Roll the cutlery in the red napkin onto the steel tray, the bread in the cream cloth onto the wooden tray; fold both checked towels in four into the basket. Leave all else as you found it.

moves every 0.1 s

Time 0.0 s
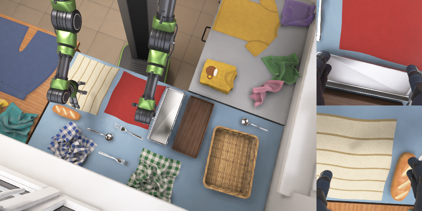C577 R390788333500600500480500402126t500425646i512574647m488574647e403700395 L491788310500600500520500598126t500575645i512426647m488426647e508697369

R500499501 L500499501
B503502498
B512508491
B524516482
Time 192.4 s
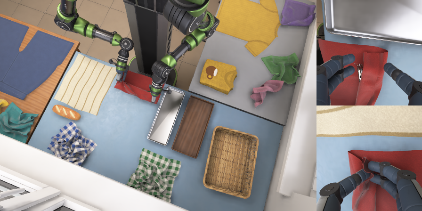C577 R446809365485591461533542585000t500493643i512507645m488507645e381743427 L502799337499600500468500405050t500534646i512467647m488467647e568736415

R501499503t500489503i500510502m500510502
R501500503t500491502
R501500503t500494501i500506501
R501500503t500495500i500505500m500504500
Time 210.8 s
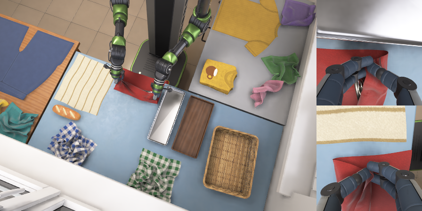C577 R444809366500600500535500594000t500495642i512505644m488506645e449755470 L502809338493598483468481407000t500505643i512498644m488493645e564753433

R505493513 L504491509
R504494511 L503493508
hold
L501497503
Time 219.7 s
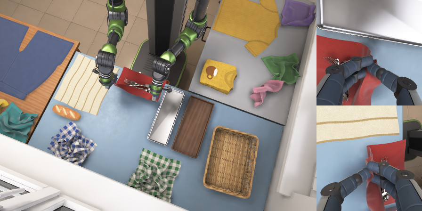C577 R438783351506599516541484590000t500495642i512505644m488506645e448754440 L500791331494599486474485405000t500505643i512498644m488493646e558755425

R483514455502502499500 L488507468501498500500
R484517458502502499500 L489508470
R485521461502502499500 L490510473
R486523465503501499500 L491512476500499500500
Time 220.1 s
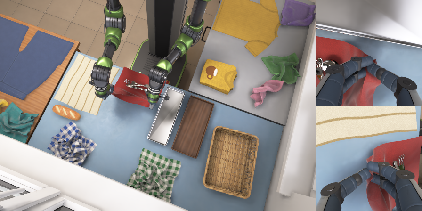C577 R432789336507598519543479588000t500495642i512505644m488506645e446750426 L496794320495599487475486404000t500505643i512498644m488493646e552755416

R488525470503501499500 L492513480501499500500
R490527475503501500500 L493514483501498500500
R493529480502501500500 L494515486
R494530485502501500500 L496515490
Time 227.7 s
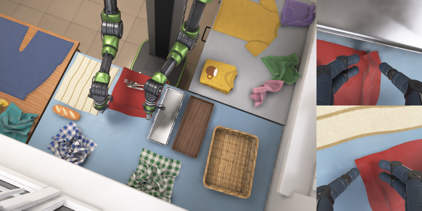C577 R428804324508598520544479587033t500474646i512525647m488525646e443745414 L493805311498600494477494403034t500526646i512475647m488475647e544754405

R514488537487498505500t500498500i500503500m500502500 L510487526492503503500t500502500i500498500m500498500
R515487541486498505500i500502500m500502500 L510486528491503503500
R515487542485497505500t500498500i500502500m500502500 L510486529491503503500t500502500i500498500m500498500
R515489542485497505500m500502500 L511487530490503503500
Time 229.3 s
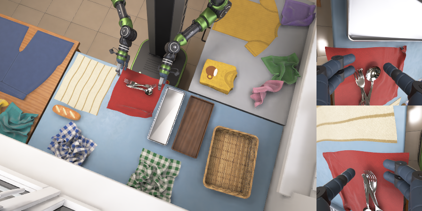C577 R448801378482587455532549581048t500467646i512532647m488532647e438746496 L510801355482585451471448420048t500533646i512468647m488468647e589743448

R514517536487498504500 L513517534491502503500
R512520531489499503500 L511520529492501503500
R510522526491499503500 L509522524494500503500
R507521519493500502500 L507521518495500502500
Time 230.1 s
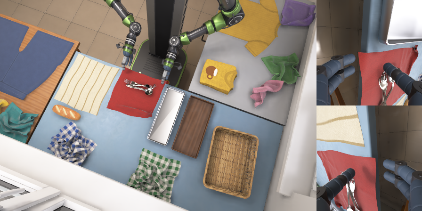C577 R452812390478579443528561574049t500467646i512532647m488533647e418742493 L514812366478579442472438426048t500533646i512468647m488468647e604738433

R500507501 L500507500
L500504500
hold
R500501500
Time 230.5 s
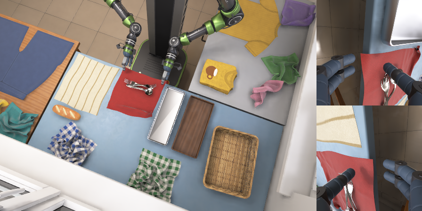C577 R452814390478579443528561574049t500467646i512532647m488533647e418743493 L514814366478579442472438426048t500533646i512468647m488468647e604739433

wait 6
L500500500
R500500499
hold
hold
hold
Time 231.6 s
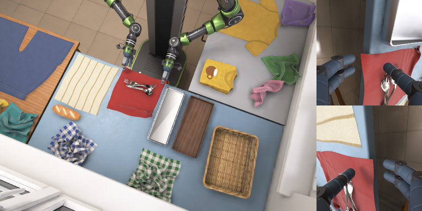C577 R452814390478579443528561574049t500467646i512532647m488533647e419743493 L514814366478579442472438426048t500533646i512468647m488468647e603739433

R499501500t500501500i500499500 L500502500t500499500i500501500m500501500
R499503499t500504499i500496499m500497499 L500503500t500495499i500503499m500504499
R499504499t500504500i500496500m500497500 L500504500t500496500i500503500m500504500
R499504498t500504499i500497499 L500504500t500496499m500503499
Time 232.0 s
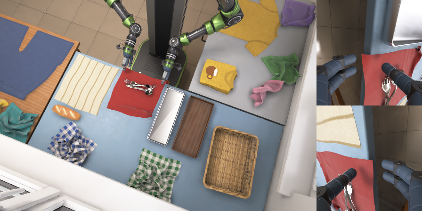C577 R452815389478579443528561574044t500469645i512530646m488531646e419743493 L514815366478579442472438426043t500530645i512470646m488470646e603739433

R499504498t500508498i500494499m500493499 L500504500t500492498i500507499m500507499
R499504498t500504500i500495500m500496500 L500505501t500496500i500505500m500505500
R499504498t500503501m500496501 L500505501
R500504498t500499501i500500501m500500501 L500505501t500499500m500501500
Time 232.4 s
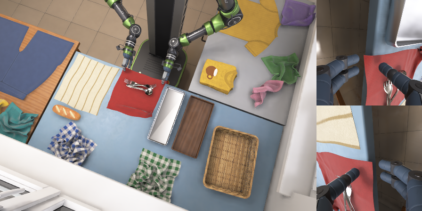C577 R452816389478579443528561574034t500474645i512525646m488526646e420743493 L514816366478579442472438426033t500525645i512475646m488476646e603740433

R500505499t500506499i500496499m500495499 L501505501t500492498i500506499m500506499
R500505500t500502500i500499500m500498500 L501504501t500498500i500501500m500502500
R500505501t500507499i500494499m500494499 L500504501t500494499i500505499m500506499
R500504501t500497501i500501501m500500501 L500504500t500504502i500498501m500497501
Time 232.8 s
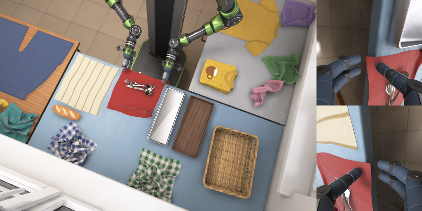C577 R452818389478579443529561574028t500478645i512523646m488523646e421744493 L515817366478579442472438426026t500521644i512478646m488479646e602740432

R500503501t500497501 L500504500
Lm500496501
R501501502m500501500 L500501501t500503500
R501500504 L501500502t500502500
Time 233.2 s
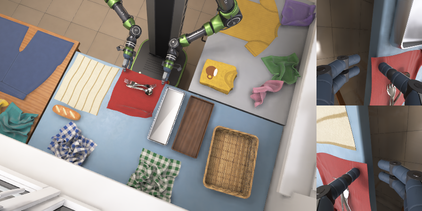C577 R452818389478579443528561574031t500475646i512523647m488523647e421744492 L515818367478579442472438426031t500525646i512476647m488476647e602740432

R502500506 L501500503
R502500507 L501500503
R502500507 L501500503t500499500
R502500506t500501500i500499500m500499500 L501500503t500497500i500502500m500502500
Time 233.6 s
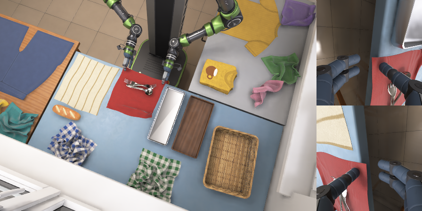C577 R452818391478579443528561574032t500475646i512524647m488524647e418743491 L515818367478579442472438426032t500526645i512476647m488476647e603740430

Rt500505499i500496499m500496499 L500499502t500496499i500504499m500503499
R501499501t500504500i500496500m500496500 L500498500t500497500i500504500m500503500
R500498499t500505498i500496499m500496499 L500498499t500497499i500502499m500502499
R499498498t500503500i500497500m500498500 L500498498t500493498i500505499m500505499
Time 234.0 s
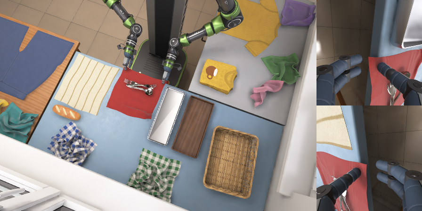C577 R453818391478579443528561574026t500477646i512520647m488520646e417743490 L515818367478579442472438426026t500523645i512479646m488479646e603740430

R499498498t500504499m500498500 L499498498t500500501i500501500m500500501
R499497498t500507498i500495499m500495499 L499498498t500497499i500503499m500503499
R499497498t500502500i500500501m500499500 L499498498t500500501i500501501m500501501
R499497498t500504499i500497499m500497499 L499497498t500499500m500501500
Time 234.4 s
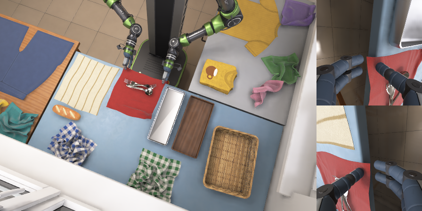C577 R452817391478579443528561574018t500482644i512517646m488517646e418743491 L515817367478579442472438426021t500520645i512482646m488481646e603740431

R499498498t500500502i500498501m500499501 L499497498t500495498i500504499m500504499
R499498497t500503501i500495500m500497501 L499497497t500497500i500504500m500504500
R499498497t500503501m500497501 L499498497t500497501i500504500
Rt500505500i500495500m500495500 L499498497i500503501m500503501
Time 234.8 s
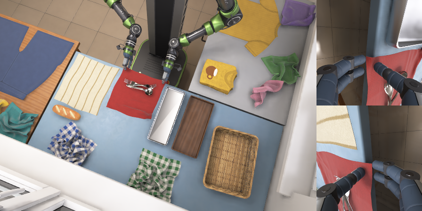C577 R452817390478579443528561574012t500485645i512513647m488514647e419743492 L514817366478579442472438426014t500516645i512486646m488485646e602740433

R499498498t500501500i500499500m500499500 L498497498t500497501i500504501m500504501
R499497498t500507497i500494498m500494498 L498497498t500496500i500504500m500504500
R499497498t500513494i500490496m500490496 L499497498t500495500i500505500m500505500
R499497498t500516493i500488495m500488495 L499498498t500495500i500506500m500506500
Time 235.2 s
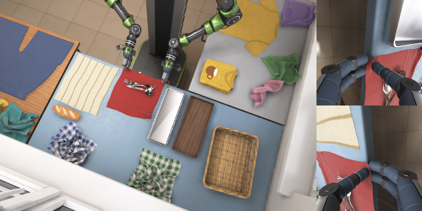C577 R452816389478579443528561574000t500491643i512508645m488509645e420743493 L514816365478579442472438426007t500513645i512489647m488489647e602740434

Rt500511495 Lt500495500
R500499499i500492497m500494498 L500499499t500495500i500505500m500506500
Lt500495500i500506500m500506500
Lt500495500i500506500m500506500
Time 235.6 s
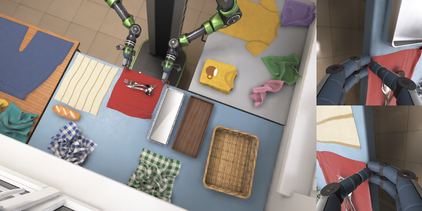C577 R452816389478579443528561574000t500495642i512506645m488506644e420743493 L514816365478579442472438426000t500508646i512494648m488494648e601740435

Rm500493498 Lt500494499i500502499m500501499
Rm500493497 Lt500496498i500505498m500504498
Rt500508496 Lt500491496i500509496m500508496
Ri500492497 Lt500492496
Lm500508497
hold
Rt500509496
hold
hold
Ri500491496
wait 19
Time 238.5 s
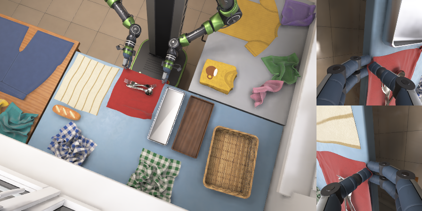C577 R452816389478579443528561574000t500495642i512506645m488505644e420743493 L514815365478579442472438426000t500507646i512494648m488495647e602740435

hold
hold
hold
hold
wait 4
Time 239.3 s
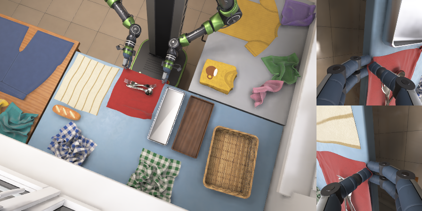C577 R452816389478579443528561574000t500495642i512506645m488505644e420743493 L514815365478579442472438426000t500507646i512494648m488495647e602740435

hold
hold
hold
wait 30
R500498500 L500499500
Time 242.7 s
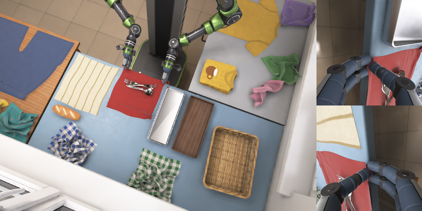C577 R452816389478579443528561574000t500495642i512506645m488505644e420743493 L514815365478579442472438426000t500507646i512494648m488495647e602740435

R500497500 L500497501
R500496500 L500496501
R500496500 L501496501
R499495500 L501495501
